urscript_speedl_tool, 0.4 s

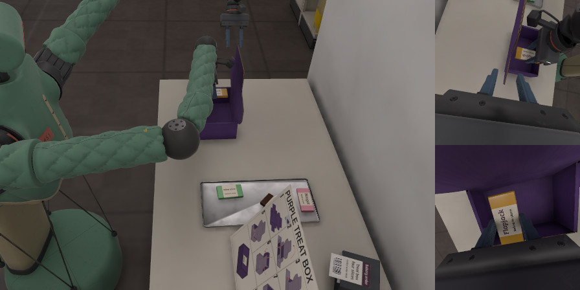R 30 982 1296, 18 98 1, 9 0 -100, 50. L 108 839 1428, 5 83 -56, -100 0 -9, 40. Base. Camera 1103, 3 71 71, 100 -5 0

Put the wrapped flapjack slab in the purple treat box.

speedl(in_tool([-0.004, 0.002, 0.130, 0.00, 0.00, 0.00]), a=5) # right
rq_move(147) # right
speedl(in_tool([-0.002, -0.001, 0.000, 0.00, 0.00, 0.00]), a=5) # left
rq_move(161) # left
set_base([0.000, 0.000, 0.000])
